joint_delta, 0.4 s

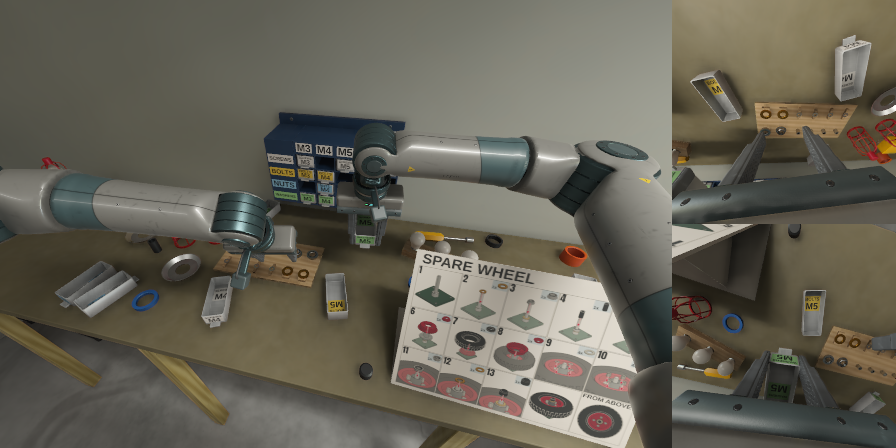R joints 91 31 -87 110 -101 93 -91, 607 -116 170, 21 -4 -98, 18 98 0, 51. L joints 94 33 -101 127 56 -81 94, 594 99 140, 51 -5 -86, 9 100 0, 68. Torso joints 733. Base. Head -5 40. Camera 141 -7 618, 76 -6 -65, -8 -100 0

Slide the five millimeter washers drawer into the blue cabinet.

R469393476337446459464489 L479637467609445477549500 B500500500
